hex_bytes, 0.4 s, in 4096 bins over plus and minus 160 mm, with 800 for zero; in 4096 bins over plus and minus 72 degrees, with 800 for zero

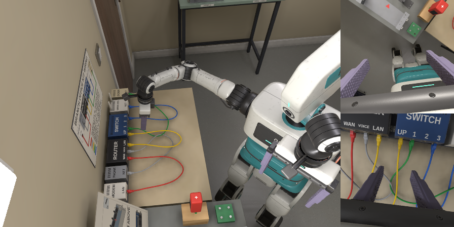R -173 1039 751, -16 99 -2, -8 1 100, 60. L 286 698 283, 0 100 0, -73 0 69, 128. Base. Camera 2075, -3 79 61, 100 4 0

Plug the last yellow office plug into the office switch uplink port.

5DE8025AC80080080087C800800800800800800000800800800
